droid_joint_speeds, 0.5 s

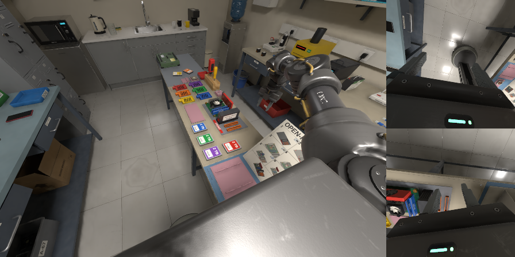R joints 94 48 -132 32 -69 34 -28, 533 -682 161, 0 0 -100, -95 -30 0, 50. L joints -30 140 34 102 -73 39 135, 481 414 438, 0 0 -100, 0 -100 0, 110. Torso joints 866. Base. Camera 124 -31 697, 59 -25 -77, -39 -92 0

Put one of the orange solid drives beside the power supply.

[0.01, 0.02, 0.02, 0.03, -0.01, -0.03, 0.00, 0.54, -0.01, 0.00, 0.00, -0.01, 0.00, 0.00, -0.01, 0.00, 0.000, -0.245, 0.033, -0.548]
